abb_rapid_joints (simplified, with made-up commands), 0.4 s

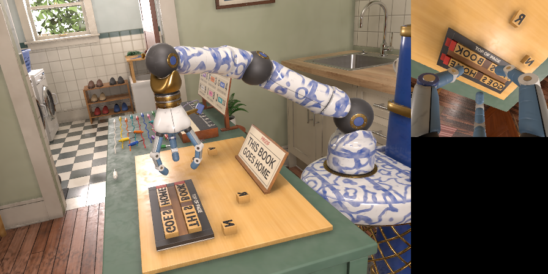R joints 18 58 78 55 -57 101 -54, 592 107 140, 0 -1 -100, -1 100 -1, 65, tips 0 -41 147, 35 20 147, -35 21 147. Torso joints 413. Base. Camera 645 862 480, -16 -92 -35, -97 21 -11
MoveAbsJ [17.8,58.2,78.3,55.2,-57.0,100.6,-53.8], v10, fine, tool0;
g_MoveTo 65.3;
Set_thumb [0.0,-41.2,147.0];
Set_index [35.0,20.1,146.6];
Set_middle [-34.7,20.6,146.9];
Set_torso [412.7];
Set_base [0.0,0.0,0.0];

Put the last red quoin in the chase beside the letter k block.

MoveAbsJ [4.8,58.4,75.8,40.6,-58.1,106.2,-54.3], v200, fine, tool0;
g_MoveTo 66.6;
Set_thumb [0.0,-41.7,146.9];
Set_index [35.7,20.6,146.5];
Set_middle [-35.3,21.2,146.8];
Set_base [-0.2,-0.1,0.0];
